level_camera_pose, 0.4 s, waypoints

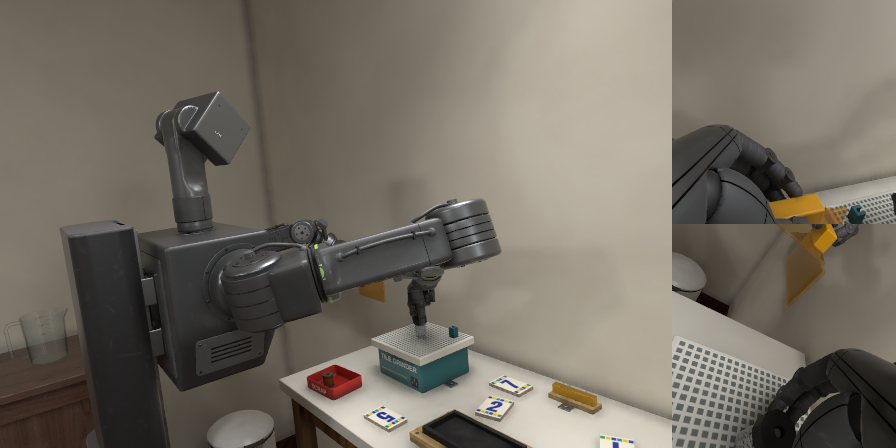R 157 385 1093, 2 100 -2, -12 2 99, 24, tips 13 21 104, 20 57 105, 5 58 105, -8 34 49, -18 34 44. L 52 297 1258, 41 67 -62, -84 0 -55, 11, tips 13 -27 104, 20 -51 105, 5 -51 105, -9 -36 47, -18 -35 43. Base. Camera 1321, -1 13 99, 99 10 0
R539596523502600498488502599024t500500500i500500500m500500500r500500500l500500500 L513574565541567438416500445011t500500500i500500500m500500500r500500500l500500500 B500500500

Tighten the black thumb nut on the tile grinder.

R539596523500600499566500575008t501520494i499491497m500492497r499502498l500501499 L513574565541567438417500445000t502486495i499507498m500506497r500501499
